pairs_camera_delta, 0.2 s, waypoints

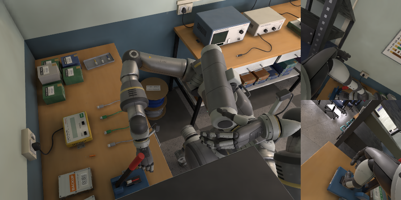R -11 276 887, -3 63 78, 29 75 -60, 12, tips 14 21 91, 15 54 92, 5 37 62, -8 34 56, -18 33 50. L 160 58 536, -79 -25 56, 58 -59 56, 81, tips 13 10 103, 18 -89 104, 3 -89 105, -11 -90 102, -24 -88 86. Camera 1004, 1 -61 -79

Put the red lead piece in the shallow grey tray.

R: position x=-19 y=+36 z=+26 rotation rx=+0.5 ry=-1.1 rz=-0.7 grip=-4 thumb thumb_x=+0 thumb_y=+3 thumb_z=+0 index index_x=-1 index_y=-2 index_z=+0 middle middle_x=+0 middle_y=+0 middle_z=+0 ring ring_x=+0 ring_y=+0 ring_z=+0 little little_x=+0 little_y=+0 little_z=+0 | L: position x=+0 y=+0 z=+0
